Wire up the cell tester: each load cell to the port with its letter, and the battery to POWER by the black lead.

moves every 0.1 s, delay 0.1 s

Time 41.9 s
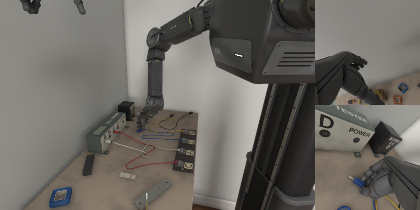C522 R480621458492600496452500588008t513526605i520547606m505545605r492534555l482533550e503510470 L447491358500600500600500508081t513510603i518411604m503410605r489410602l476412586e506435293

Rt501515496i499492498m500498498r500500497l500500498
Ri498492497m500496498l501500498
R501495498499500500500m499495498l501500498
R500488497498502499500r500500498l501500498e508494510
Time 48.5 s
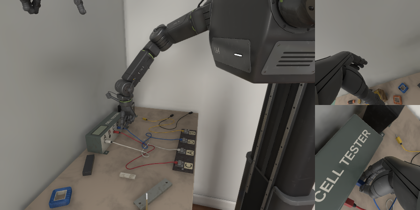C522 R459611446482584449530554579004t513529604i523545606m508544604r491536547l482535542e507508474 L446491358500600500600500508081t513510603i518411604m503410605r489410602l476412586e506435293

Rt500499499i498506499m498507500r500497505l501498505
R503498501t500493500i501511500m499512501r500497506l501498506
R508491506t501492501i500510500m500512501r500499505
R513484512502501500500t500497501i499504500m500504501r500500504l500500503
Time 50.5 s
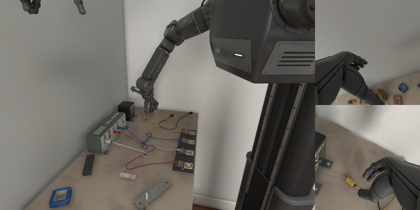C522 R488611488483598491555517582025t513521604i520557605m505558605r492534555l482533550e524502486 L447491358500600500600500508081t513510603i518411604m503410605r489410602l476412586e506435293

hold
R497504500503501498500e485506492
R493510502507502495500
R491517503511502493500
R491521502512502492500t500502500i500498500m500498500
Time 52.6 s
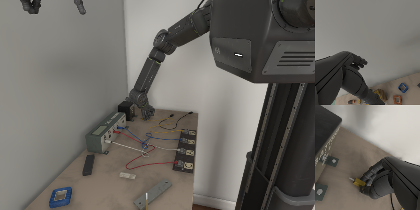C522 R485621490493600505558500582005t512528604i520546606m505546605r492534553l482533548e511513475 L447491358500600500600500508081t513510603i518411604m503410605r489410602l476412586e506435293

R501485499499499500500i498491497r500500498
R500472494498498501500
R498461485497497502500r500500498l500500498
R496458471495495502500
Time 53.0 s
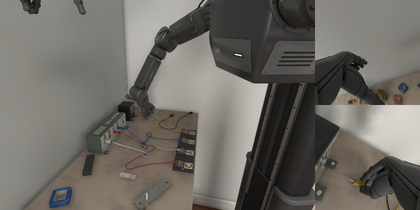C522 R485614488492600503556502583005t511528604i521545606m506546605r492533551l483533546e514508479 L446491358500600500600500508081t513510603i518411604m503410605r489410602l476412586e506435293

R492465455494494502500
R489476443494493502500t502513496r500501498l500501498
R487487435494493502500
R487494433493493502500e477504484
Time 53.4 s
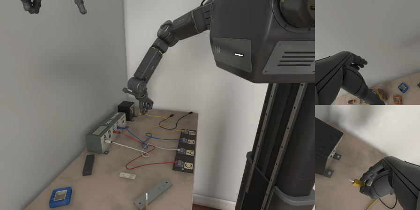C522 R481605472490599497550508586005t511528604i521545606m506546605r492534548l482534544e514503481 L447491358500600500600500508081t513510603i518411604m503410605r489410602l476412586e506435293

R487497432493493502500
R487499432493493502500r500501499l500501499
R488499432493493502500
R487499432493493501500e468506469
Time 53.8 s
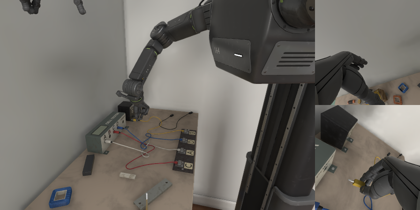C522 R476604450488599488543516589005t511528604i521545606m506546605r492535547l482535543e506506474 L446491358500600500600500508081t513510603i518411604m503410605r489410602l476412586e506435293

R487499432493493501500e467504466
R482503437493493501500
R476509445493493501500
R472515460494494501500
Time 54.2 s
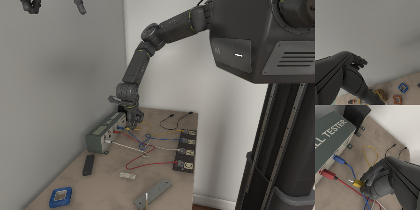C522 R470606430488597480536523591005t511528604i521545606m506546605r492535547l482535543e495508463 L447491358500600500600500508081t513510603i518411604m503410605r489410602l476412586e506435293

R472517478495495501500
R479514492496497501500
R488509499
R495503500
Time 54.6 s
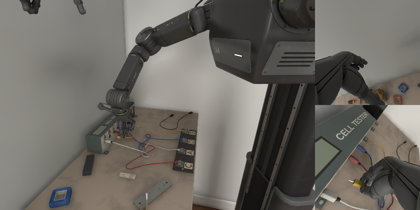C522 R462610424489596475532527591005t511528604i521545606m506546605r492535547l482535543e492512457 L446491358500600500600500508081t513510603i518411604m503410605r489410602l476412586e506435293

hold
hold
hold
R499499500500505499500
R497500500500511498500
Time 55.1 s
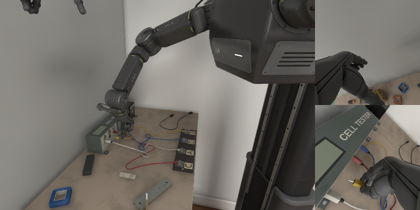C522 R461611424488596475532528590005t511528604i521545606m506546605r492535547l482535543e492512457 L447491358500600500600500508081t513510603i518411604m503410605r489410602l476412586e506435293

R495500500499515497500
R495500500499516497500
R493499501
R493499501500506499500
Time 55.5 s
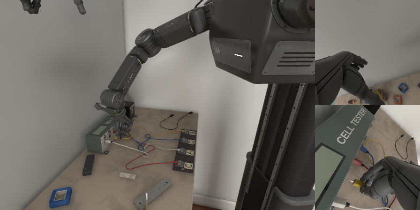C522 R459611425488596476547527584005t511528604i521545606m506546605r492535547l482535543e492513455 L447491358500600500600500508081t513510603i518411604m503410605r489410602l476412586e506435293

R492499501
R493499501
R493498501
R494498501
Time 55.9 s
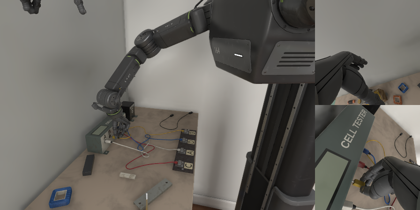C522 R457611425488596476549527583005t511528604i521545606m506546605r492535547l482535543e491514454 L447491358500600500600500508081t513510603i518411604m503410605r489410602l476412586e506435293

hold
R496499500
hold
hold
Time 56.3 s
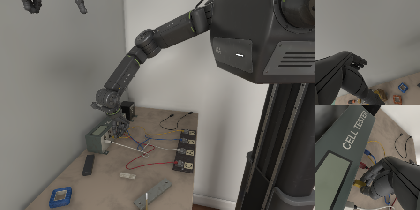C522 R456611425488596476549527583005t510528604i521545606m506546605r492535547l482535543e491514454 L447491358500600500600500508081t513510603i518411604m503410605r489410602l476412586e506435293

hold
hold
R503499499
R507500499
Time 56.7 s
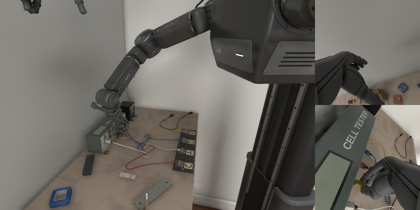C522 R456611425488596476549527583005t510528604i521545606m506546605r492535547l482535543e491514454 L447491358500600500600500508081t513510603i518411604m503410605r489410602l476412586e506435293

R507501499
R505503499
R501502500
R498500500
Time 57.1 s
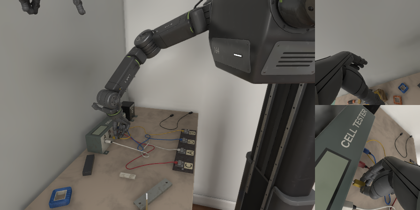C522 R457612425487596476549527583005t511528604i521545606m506546605r492535547l482535543e491514454 L446491358500600500600500508081t513510603i518411604m503410605r489410602l476412586e506435293

R495499500
R494499500
hold
hold
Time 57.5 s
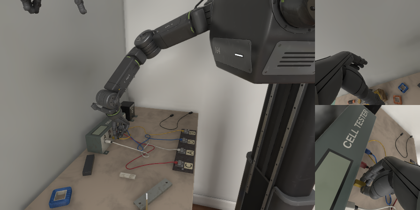C522 R456612425488596476549527583005t510528604i521545606m506546605r492535547l482535543e491514454 L447491358500600500600500508081t513510603i518411604m503410605r489410602l476412586e506435293

hold
hold
R502499499
R508499498
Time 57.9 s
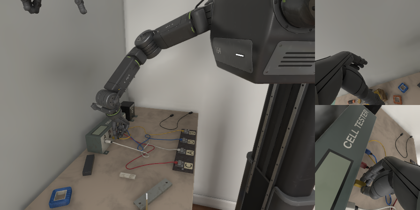C522 R456612425488596476549527583005t510528604i521545606m506546605r492535547l482535543e491514453 L447491358500600500600500508081t513510603i518411604m503410605r489410602l476412586e506435293

R513499497
R516500497
R514499497
hold
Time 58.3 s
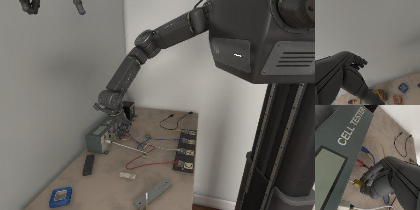C522 R460612424487596476549527583005t511528604i521545606m506546605r492535547l482535543e492514455 L446491358500600500600500508081t513510603i518411604m503410605r489410602l476412586e506435293

hold
hold
hold
R498496500500501500500
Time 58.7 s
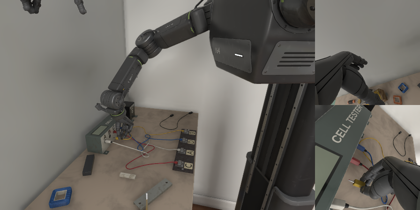C522 R461612424487596476549527583005t511528604i521545606m506546605r492535547l482535543e492514456 L447491358500600500600500508081t513510603i518411604m503410605r489410602l476412586e506435293

R496493501
R493493502
R492495502
R492498502
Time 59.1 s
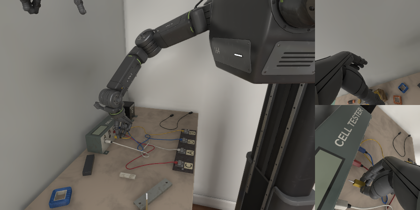C522 R459610425487596476550527582005t511528604i521545606m506546605r492535547l482535543e492513456 L447491358500600500600500508081t513510603i518411604m503410605r489410602l476412586e506435293

R493499501
R493499501
R494499500
hold
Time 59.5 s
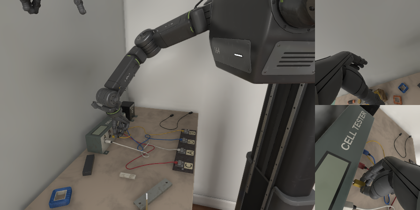C522 R456610425487596476550527582005t511528604i521545606m506546605r492535547l482535543e491513455 L447491358500600500600500508081t513510603i518411604m503410605r489410602l476412586e506435293

hold
hold
R500499500
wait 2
R498499500t504520493i496488495m498491496r499501500l500500501
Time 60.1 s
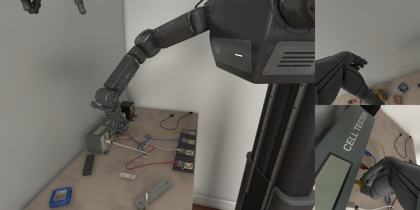C522 R456610426487596476550527582005t510528604i521545606m506546605r492535547l482535543e491513454 L447491358500600500600500508081t513510603i518411604m503410605r489410602l476412586e506435293

R496498500t506529487i495484493m498486493
R494498500t506529486i495483492
R493498500
R492498500t507529486m500486492l500500499
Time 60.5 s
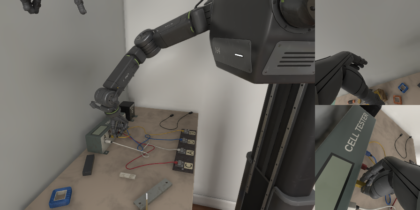C522 R455610426488596476550527582003t509529604i522544606m504546605r491536547l482535543e491513454 L447491358500600500600500508081t513510603i518411604m503410605r489410602l476412586e506435293

R491498500t507529486
R490498500
R489499499
R487498499
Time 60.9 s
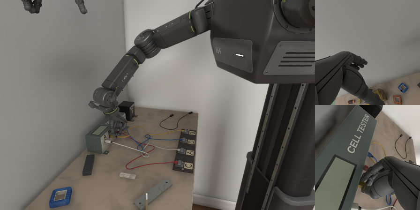C522 R454610426488596476550527582003t508530604i522544606m505546605r491536547l481535542e491514453 L447491358500600500600500508081t513510603i518411604m503410605r489410602l476412586e506435293

R487498500
R487497500
R485497500
R483497500
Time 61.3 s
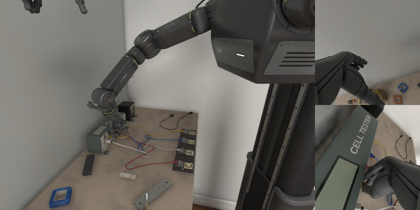C522 R453610426489596476550526582003t508531603i522545606m504547606r491536547l481535542e490515451 L448491358500600500600500508081t513510603i518411604m503410605r489410602l476412586e506435294

R481497500
R498501500500500500500
hold
hold
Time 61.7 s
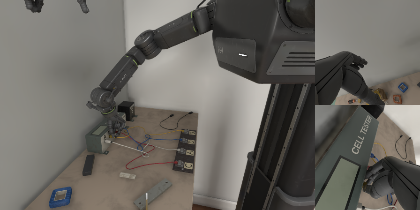C522 R452610426489597476551526582002t507532603i523546606m504548606r491536547l481535542e490515451 L448491358500600500600500508081t513510603i518411604m503410605r489410602l476412586e506435293

hold
hold
hold
R502499499
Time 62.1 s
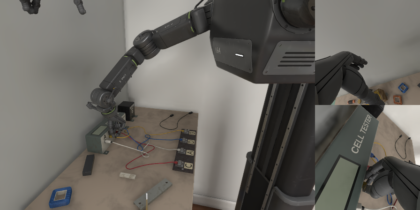C522 R452610426490597476551525582002t507532603i523545606m505548606r491536547l481535542e490515451 L447491358500600500600500508081t513510603i518411604m503410605r489410602l476412586e506435293

R505499499e499495502
R506499499
hold
hold
